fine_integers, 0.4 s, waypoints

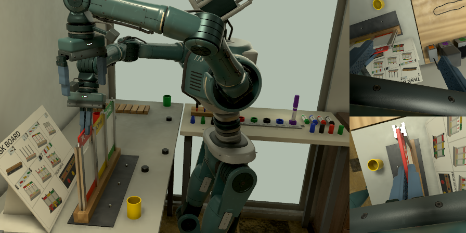R 513 179 286, 10 36 -93, 96 -27 0, 4. L 496 355 489, 0 0 -100, 70 71 0, 110. Base. Camera 449 1257 763, -19 -91 -37, -98 19 3
51324,17936,28616,-22869,-17411,-4487,377,49626,35450,48945,11961,29013,-35,11000,0,0,0

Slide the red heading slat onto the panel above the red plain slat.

51333,17936,27526,-22984,-17209,-4451,0,49629,35488,48918,11961,29013,-35,11000,16,50,-1
